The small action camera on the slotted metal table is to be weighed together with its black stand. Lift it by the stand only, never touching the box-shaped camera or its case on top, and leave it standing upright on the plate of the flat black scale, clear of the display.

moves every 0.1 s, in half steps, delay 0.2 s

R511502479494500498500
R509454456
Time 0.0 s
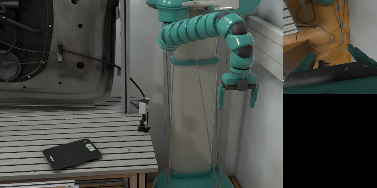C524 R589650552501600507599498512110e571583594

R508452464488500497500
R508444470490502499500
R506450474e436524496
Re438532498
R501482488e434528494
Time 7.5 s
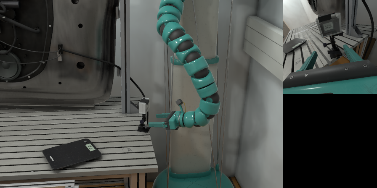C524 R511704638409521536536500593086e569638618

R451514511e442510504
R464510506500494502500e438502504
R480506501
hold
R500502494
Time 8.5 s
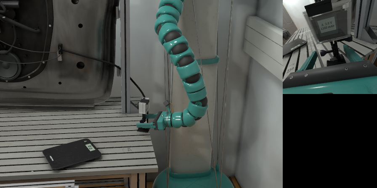C524 R499707642406518528529500596086e562642620

R502504496500500502460
R502504496500498502460
R502504496500498500490
R502504496500500500490
R500504494500500500490
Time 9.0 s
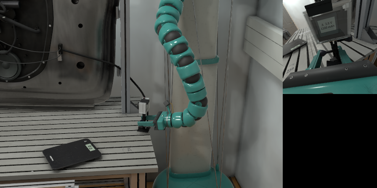C524 R500707642406518528528499596050e562642621

hold
hold
hold
hold
R504486498496506502500e463480490
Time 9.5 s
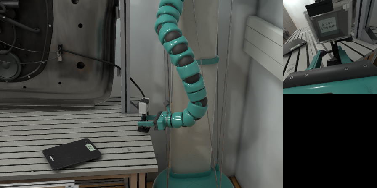C524 R499707642406518528529499596050e562642620

R506468496496512502500e455464483
R499452480498516502500
R490446459500516502500
R476446434500512502500
R461452417
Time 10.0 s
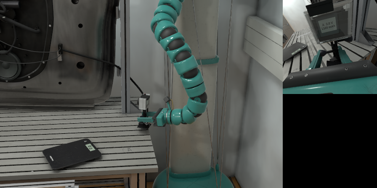C524 R499698638409518537538501593050e559633616

R443464412500496502500e430464466
R429474415500488502500e419472481
R417482419500482502500e417478485
R415488421500478502500e414486491
R413492422500476500500e402494502
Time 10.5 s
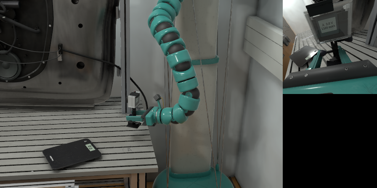C524 R483689618408517534535501594050e548625608

R408498424500474500500e397498508
R406502426500470500500e393504515
R406504428500468500500e386508527
R404506432500466502500e384514533
R404512434500464502500e381520541
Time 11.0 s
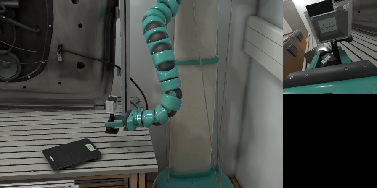C524 R459688600402518513514501599050e530626611

R406518434500462500500e384520533
R406522438500462500500e386524527
R410532438500460500500e388536533
R415540445500462500500
R432538458500466498500
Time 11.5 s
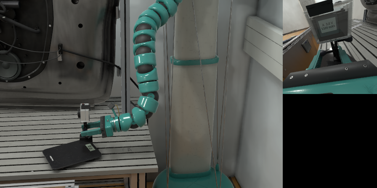C524 R433692584403516483483501599050e509632617

R452526473500474498500
R477516489500484500500
hold
hold
hold
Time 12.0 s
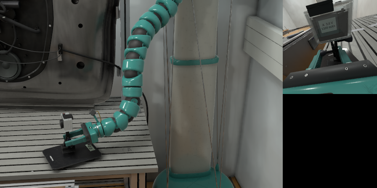C524 R421698578408516465465500594050e498638623

hold
R504522494500500496500
R506536494
R508534497500500496500
R506520498
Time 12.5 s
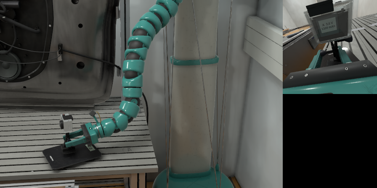C524 R421701578408517465465501594050e499642625

hold
R506512500
hold
hold
R506512498498502498537
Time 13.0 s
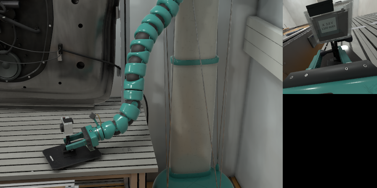C524 R421702578408517465464500593050e500644626

hold
hold
hold
hold
hold
